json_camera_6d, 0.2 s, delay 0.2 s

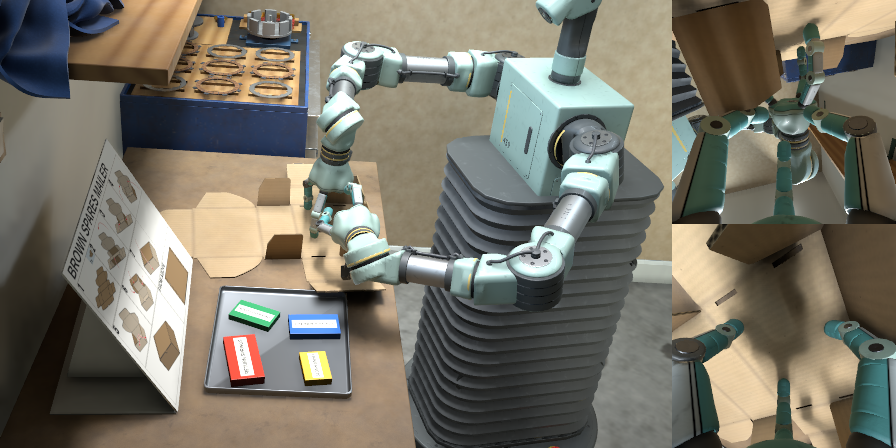R -24 -13 1786, -14 81 57, 63 51 -58, 100, tips 0 -58 147, 49 30 147, -51 29 147. L 19 -34 1652, -17 -42 89, -94 34 -2, 47, tips 0 34 147, 26 -13 146, -28 -16 147. Base. Camera 1787, 8 -85 -52
{"right": {"position": [-0.024, -0.013, 1.786], "rotation": [0.762, -0.281, 0.583, 0.633, 0.514, -0.580], "gripper": 0.100, "thumb": [0.000, -0.058, 0.147], "index": [0.049, 0.030, 0.147], "middle": [-0.051, 0.029, 0.147]}, "left": {"position": [0.019, -0.034, 1.652], "rotation": [0.292, 0.841, 0.456, -0.941, 0.339, -0.022], "gripper": 0.047, "thumb": [0.000, 0.034, 0.147], "index": [0.026, -0.013, 0.146], "middle": [-0.028, -0.016, 0.147]}, "base": [0.000, 0.000, 0.000]}

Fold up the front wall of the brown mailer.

{"right": {"position": [-0.023, -0.011, 1.787], "rotation": [0.767, -0.286, 0.575, 0.627, 0.526, -0.574], "gripper": 0.107, "thumb": [0.000, -0.058, 0.147], "index": [0.054, 0.034, 0.148], "middle": [-0.052, 0.035, 0.147]}, "left": {"position": [0.018, -0.030, 1.653], "rotation": [0.286, 0.843, 0.455, -0.942, 0.334, -0.028], "gripper": 0.055, "thumb": [0.000, 0.033, 0.147], "index": [0.038, -0.013, 0.147], "middle": [-0.029, -0.016, 0.147]}, "base": [0.000, 0.000, 0.000]}
